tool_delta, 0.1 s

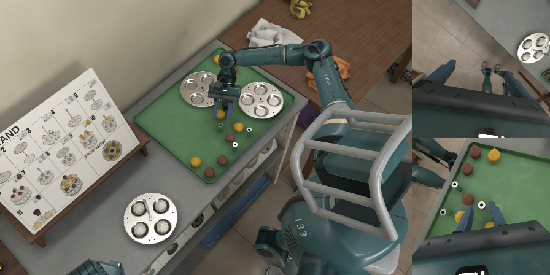R 47 1223 821, -12 79 -60, -99 -2 17, 36. L -225 988 164, 0 100 0, 28 0 96, 110. Base. Camera 1292, -1 86 52, 100 1 0

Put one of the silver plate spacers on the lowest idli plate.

R500500506500500500500 L500500500
